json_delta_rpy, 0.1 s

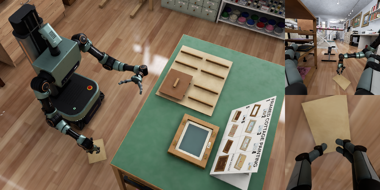R 451 -328 90, 0 12 -99, 84 54 6, 22, tips 0 -23 146, 12 16 146, -12 16 146. L 583 104 541, 0 -98 19, -100 0 1, 126, tips 0 91 135, 12 -90 136, -12 -90 136. Base. Camera 1198 -834 2153, -26 48 -84, 89 45 -2

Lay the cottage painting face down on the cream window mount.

{"right": {"grip": 0.10, "thumb": {"thumb_x": 0.0, "thumb_y": 1.5, "thumb_z": 0.0}, "index": {"index_x": 0.0, "index_y": -1.5, "index_z": 0.0}, "middle": {"middle_x": 0.0, "middle_y": -1.1, "middle_z": 0.0}}, "base": {"forward": -5.2, "left": -22.3, "turn_left": 1.6}}
